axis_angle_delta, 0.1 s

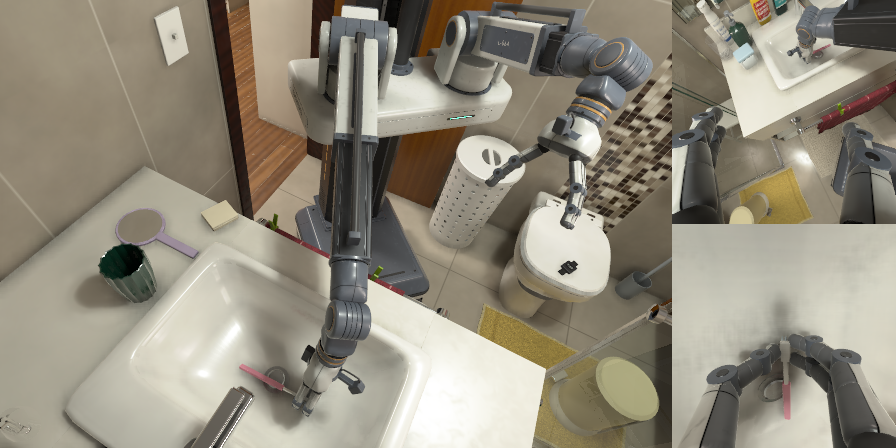R 690 -442 809, 23 -32 -92, 65 -66 39, 6, tips 0 -11 145, 12 12 146, -12 13 146. L 554 -20 1176, 39 -54 -75, -92 -30 -26, 126, tips 0 75 145, 12 -74 147, -12 -74 147. Camera 868 -515 1662, -55 24 -80, 29 95 9

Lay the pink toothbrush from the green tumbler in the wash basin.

right position: 0.0 0.0 -0.3; rotation: 0.83 -0.40 -0.39 0.1; gripper: 0.0; thumb: 0.0 0.9 -0.4; index: 0.0 -0.6 -0.2; middle: 0.0 -0.6 -0.2
left position: 0.0 0.0 0.0; rotation: -0.40 -0.88 -0.24 0.1
